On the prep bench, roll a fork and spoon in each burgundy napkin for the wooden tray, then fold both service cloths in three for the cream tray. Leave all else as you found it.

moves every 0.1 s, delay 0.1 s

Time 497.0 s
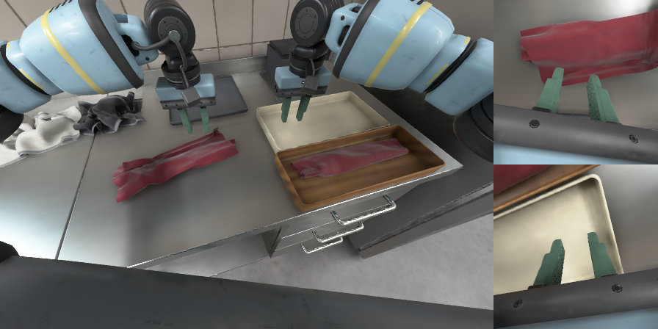C553 R534580350500600500401500486031e584533292 L471580338500600500401500486032e404536301 E506553

B502500571
B502500569
B502500565
B502499557
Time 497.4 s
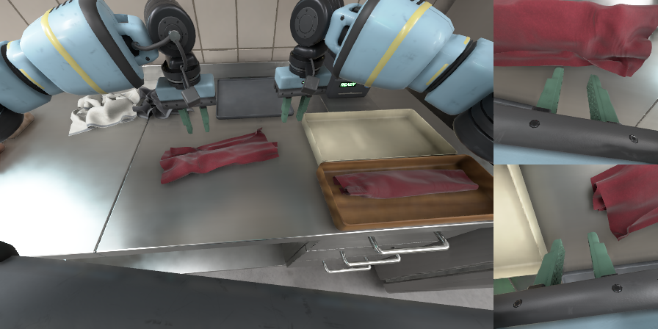C553 R534580350500600500401500486031e582533295 L472580338500600500401500486032e402536298 E506553

B501499547
B501500534
B501500520
hold
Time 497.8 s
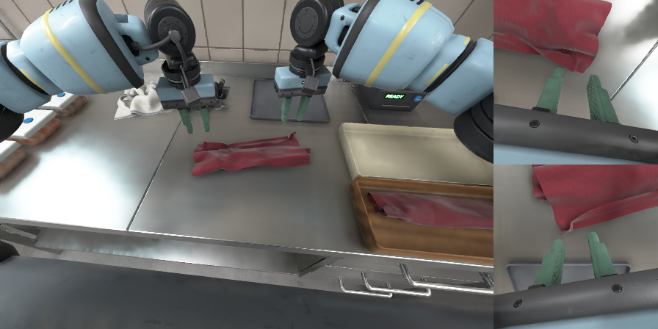C553 R534580350500600500401500486031e584533292 L472580338500600500401500486032e404536301 E506553

hold
hold
hold
hold
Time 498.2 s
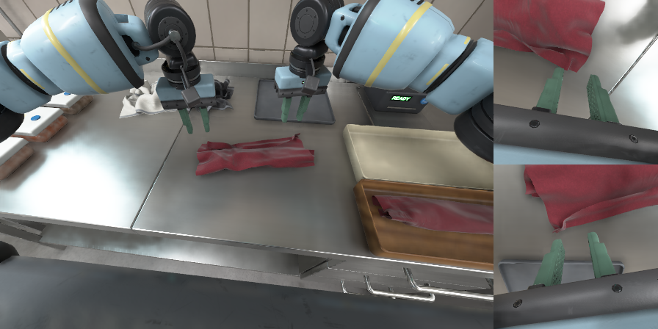C553 R534580350500600500401500486031e584533292 L472580338500600500401500486032e404536301 E506553

hold
hold
R502505496 L502503500500501500500
R503511491 L504507501
